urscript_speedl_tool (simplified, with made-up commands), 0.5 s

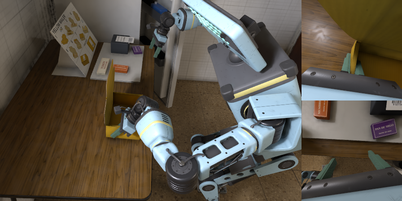R 75 743 1328, -30 95 -7, -24 0 97, 98. L -94 795 693, -62 79 -2, 0 2 100, 9. Base. Camera 1577, 5 65 76, 100 -8 0

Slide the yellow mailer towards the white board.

right: speedl(in_tool([0.000, 0.000, 0.000, 0.00, 0.00, 0.00]), a=5)
right: rq_move(29)
left: speedl(in_tool([0.000, 0.000, 0.000, 0.00, 0.00, 0.00]), a=5)
left: rq_move(243)
set_base([0.082, -0.151, 0.012])
